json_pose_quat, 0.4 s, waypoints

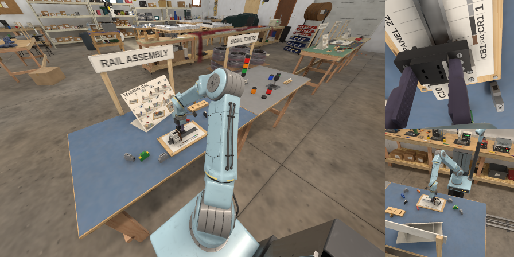R 525 -194 967, 0 0 -100, -100 4 0, 35. Base. Camera 5 132 1522, 58 -46 -67, -62 -78 0
{"arm": {"position": [0.525, -0.194, 0.967], "rotation": [0.001, 0.692, -0.722, -0.001], "gripper": 0.035}, "base": [0.000, 0.000, 0.000]}

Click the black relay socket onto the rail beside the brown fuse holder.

{"arm": {"position": [0.524, -0.196, 0.931], "rotation": [0.001, 0.704, -0.710, 0.004], "gripper": 0.000}}
